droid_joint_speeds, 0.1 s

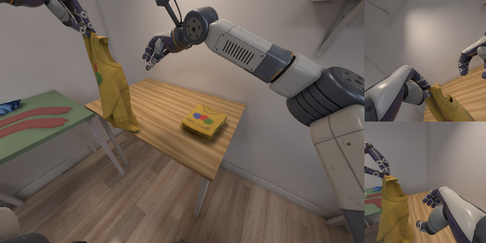R joints 106 6 -76 71 92 -45 54, 587 215 336, -12 68 -72, 87 42 26, 51, tips 15 14 124, 21 79 126, 4 80 126, -13 80 122, -28 82 109. L joints 112 72 -61 97 86 -69 16, 550 375 427, 55 -13 -82, -80 19 -57, 0, tips 15 -37 124, 21 -52 126, 6 -52 126, -13 -48 122, -28 -49 109. Torso joints 532. Base. Head 9 40. Camera 134 13 454, 76 12 -64, 16 -99 0

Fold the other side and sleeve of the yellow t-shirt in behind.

[-0.42, -0.19, 0.35, -0.47, 0.54, -0.05, -0.70, 0.47, 0.000, 0.000, 0.000, 0.000, 0.000, 0.000, 0.000, 0.000, 0.000, 0.000, 0.000, 0.000, 0.000, 0.000, 0.000, 0.00, 0.00, 0.00, 0.00, 0.00, 0.00, 0.00, 1.00, 0.000, 0.000, 0.000, 0.000, 0.000, 0.000, 0.000, 0.000, 0.000, 0.000, 0.000, 0.000, 0.000, 0.000, 0.000, 0.000, 0.000, 0.000, 0.00, 0.00, 0.00]
